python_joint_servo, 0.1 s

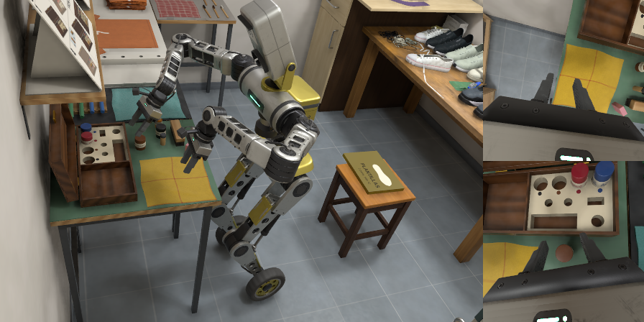R joints 85 61 -93 122 -128 68 65, 486 -227 898, 58 3 -81, 6 -100 0, 62. L joints 113 43 -100 123 -94 78 71, 419 121 985, 37 -6 -93, -17 -99 0, 38. Torso joints 356. Base. Camera 875 1111 1965, -43 -63 -65, -88 45 14
right.servo_j([1.489, 1.073, -1.630, 2.129, -2.233, 1.180, 1.142])
right.gripper.move(0.062)
left.servo_j([1.964, 0.750, -1.750, 2.152, -1.646, 1.365, 1.248])
left.gripper.move(0.038)
torso.move(0.356)
base.move(0.000, 0.000, 0.000)

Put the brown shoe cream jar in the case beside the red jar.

right.servo_j([1.477, 1.063, -1.638, 2.201, -2.275, 1.254, 1.263])
left.servo_j([1.966, 0.750, -1.748, 2.151, -1.643, 1.367, 1.247])
torso.move(0.355)
